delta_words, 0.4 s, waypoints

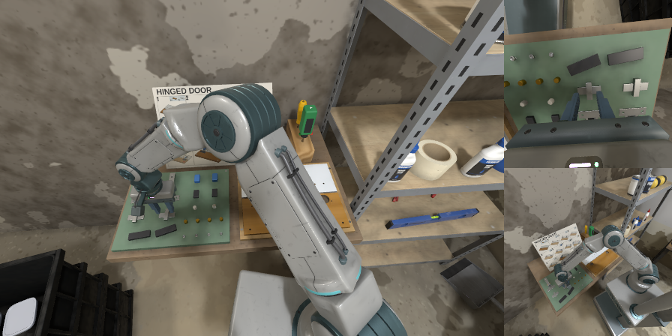R -278 647 366, 1 100 0, -100 1 -8, 32. Base. Camera 687, 0 77 64, 100 0 0

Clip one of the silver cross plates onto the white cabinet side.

R left 1 down 24 near 1 tipaway 0 B500500500
